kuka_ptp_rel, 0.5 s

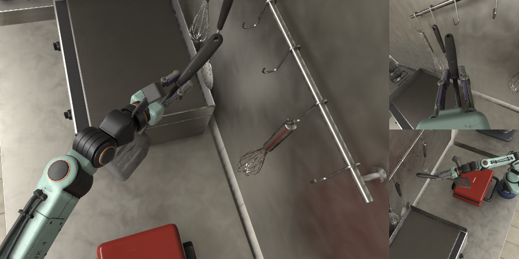R joints -33 26 -36 65 7 21 15, 590 34 540, 95 -18 -25, -19 -98 0, 19. Camera 302 -80 1027, 41 9 -91, 47 -87 13

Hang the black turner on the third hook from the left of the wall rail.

PTP_REL {A1 16.69, A2 8.66, A3 6.67, A4 -25.86, A5 -11.32, A6 13.61, A7 4.36}
GRIP(0.0)
